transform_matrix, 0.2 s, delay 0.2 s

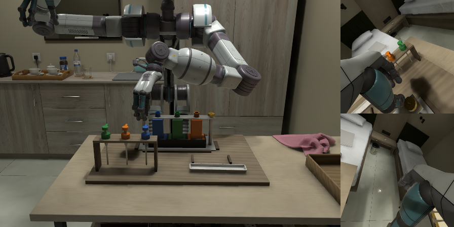R 531 -509 522, 0 0 -100, 91 -42 0, 119, tips 21 -14 152, 30 130 154, 6 130 155. L 692 -81 173, 0 0 -100, -97 26 0, 29, tips 23 -36 152, 33 -85 155, 9 -85 154. Base. Camera 1794 45 535, -95 -2 -31, -2 100 0
right matrix: 0.418 0.908 0.002 0.531 0.908 -0.418 0.003 -0.509 0.004 0.001 -1.000 0.522; gripper: 0.119; thumb: 0.021 -0.014 0.152; index: 0.030 0.130 0.154; middle: 0.006 0.130 0.155
left matrix: -0.257 -0.966 0.000 0.692 -0.966 0.257 0.003 -0.081 -0.003 0.001 -1.000 0.173; gripper: 0.029; thumb: 0.023 -0.036 0.152; index: 0.033 -0.085 0.155; middle: 0.009 -0.085 0.154
base: 0.000 0.000 0.000

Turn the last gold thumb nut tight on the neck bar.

right matrix: 0.419 0.908 0.002 0.531 0.908 -0.419 0.003 -0.509 0.004 0.001 -1.000 0.522
left matrix: -0.261 -0.965 -0.003 0.676 -0.965 0.261 0.002 -0.111 -0.001 0.003 -1.000 0.170; gripper: 0.056; thumb: 0.016 -0.010 0.154; middle: 0.009 -0.086 0.154
base: 0.000 0.000 0.001
